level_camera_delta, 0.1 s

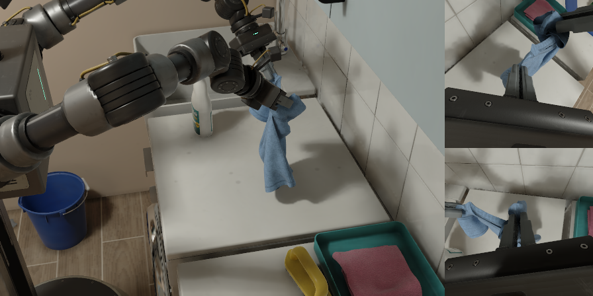R 128 689 1080, 65 63 42, 55 0 -84, 7. L 104 693 1211, 46 72 -52, -75 0 -66, 2. Base. Camera 995, -2 61 80, 100 3 0

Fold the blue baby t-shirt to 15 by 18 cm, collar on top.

R482518494498496502501 L482517494503501504498 B500500500
